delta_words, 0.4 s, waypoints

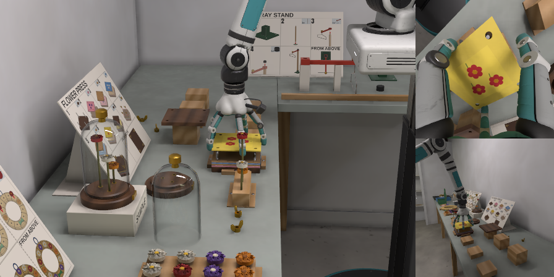R 68 654 1716, 0 100 0, -100 0 10, 150, tips 0 -85 147, 89 -29 145, 49 66 147, -48 66 147, -89 -29 145. Base. Camera 730, -1 35 94, 100 1 0

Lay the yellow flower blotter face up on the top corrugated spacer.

R away 2 tipaway 0 close 15t500514503i500500500m498490502r501490502l500500500 B500500500
